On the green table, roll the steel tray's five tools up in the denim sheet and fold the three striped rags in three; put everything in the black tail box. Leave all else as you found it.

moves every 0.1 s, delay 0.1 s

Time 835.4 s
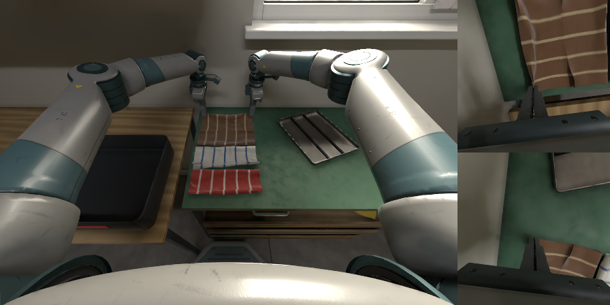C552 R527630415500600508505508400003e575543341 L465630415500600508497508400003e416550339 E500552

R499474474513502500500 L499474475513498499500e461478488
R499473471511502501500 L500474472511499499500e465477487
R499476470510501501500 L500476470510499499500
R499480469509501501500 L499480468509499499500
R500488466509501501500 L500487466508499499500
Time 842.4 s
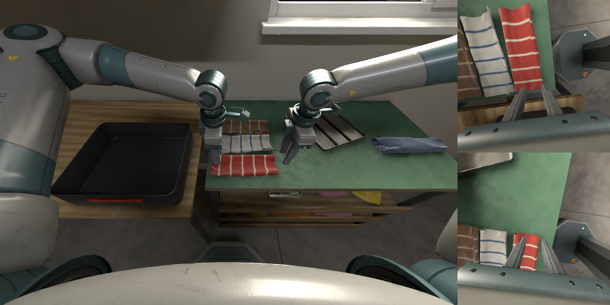C552 R550614335500600501501501400041e627517314 L488615335500600501500501400040e405532337 E500552

hold
hold
hold
hold
hold
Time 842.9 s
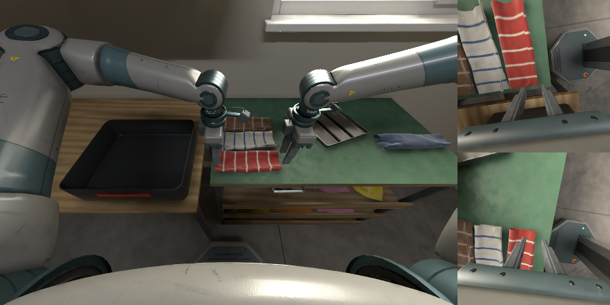C552 R549615335500600500500500400041e625517312 L487615334499600500500500400040e404532335 E500552

hold
hold
hold
hold
hold
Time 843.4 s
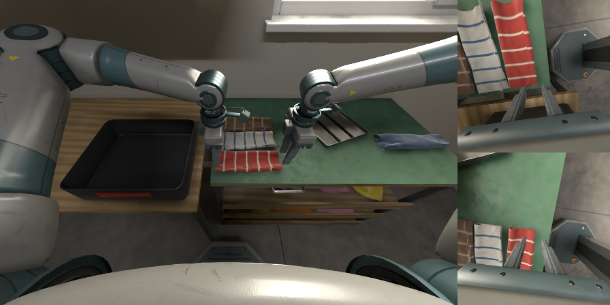C552 R550615335500600500500500400041e626517313 L487615334499600500500500400040e404532335 E500552

hold
R499507501 L499508499
R499517504501500500500 L500517499501500500500
R498530506502500500500 L500530499502500500500
R498539506503500500500 L500538499503500499500
R498540504e492524514 L500540499
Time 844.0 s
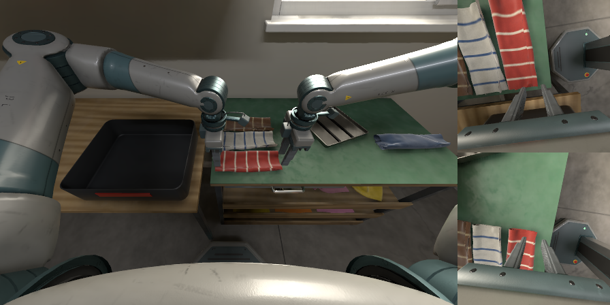C552 R550620336500600501500501400041e625520315 L487620335499600501500501400040e405535336 E500552

R499537502502500500500e493522512 L499537499
R499529500 L499530499
R499522499 L499523499501500500500
R500513499 L500513499
hold
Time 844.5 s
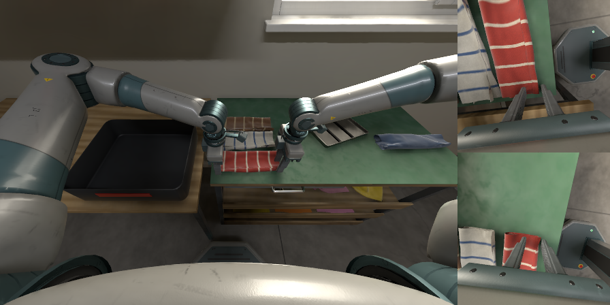C552 R549635337500600503501503400041e623529319 L487635334500600503500503400040e406546337 E500552

hold
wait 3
R499499499
R498499499
hold
hold
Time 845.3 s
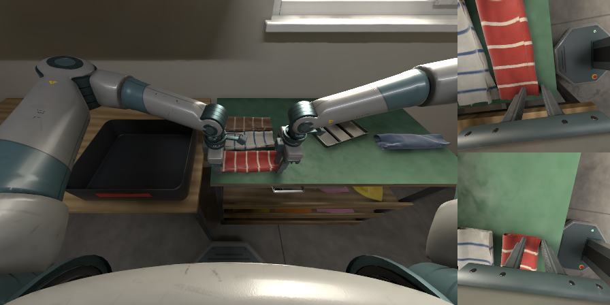C552 R549636337500600503501503400041e623530319 L488636334500600504500504400040e406546338 E500552

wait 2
L499500499
R499501499 L499501499
R499501499500500500497 L499502499500500500497
R499502500 L500502500
R500501501500500500495 L500501501500500500494
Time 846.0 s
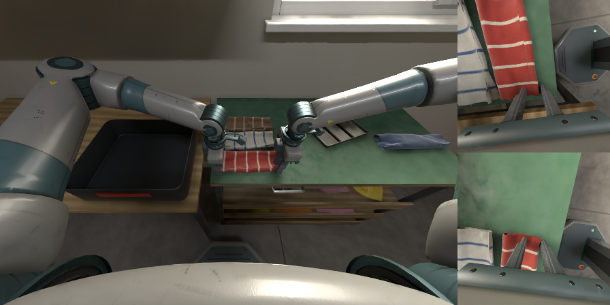C552 R549636337500600503501503400038e623530319 L487636334500600504500504400037e406546338 E500552

R500501502 L500501502
R500502502501500500495 L499501502500500500495
R500501502 L499500502
R500501502500500500496 L499500502500500500495
R500501503 L500501503
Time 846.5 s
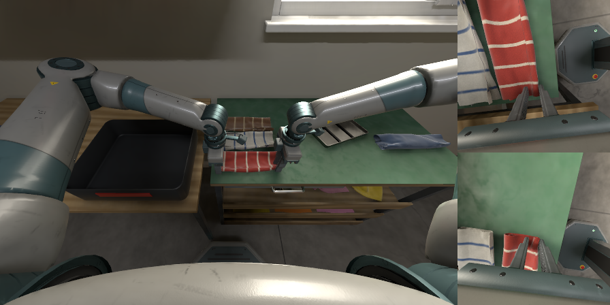C552 R549637338500600504501504400024e623531320 L487636336500600504500504400023e406547338 E500552

R500501503500500500495 L500501502500500500496
R500501503 L500501502
R499501503500500500494 L499501502500500500495
R499501504 L499501503
R500501503500500500493 L499501503500500500493
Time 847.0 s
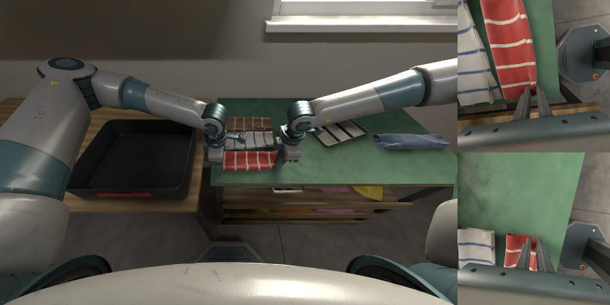C552 R549637339500600503501503400014e623531320 L487637337500600503500503400015e406547338 E500552

R500502502500500500493 L499501502500500500493
hold
R500501501
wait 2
R500501501501500499500
hold
